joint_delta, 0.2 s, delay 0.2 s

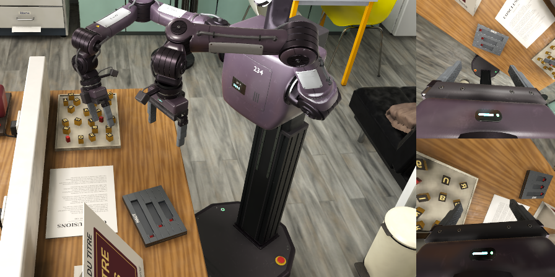R joints 101 73 -105 93 -77 27 115, 463 -343 950, -2 42 -91, 5 91 42, 110. L joints 145 3 -129 77 -74 60 152, 510 49 1193, 0 0 -100, 0 -100 0, 110. Torso joints 721. Base. Camera 1175 827 2029, -56 -52 -64, -74 67 10

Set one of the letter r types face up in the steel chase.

R646419333470497475478500 L500500501500500500500500 B500500500
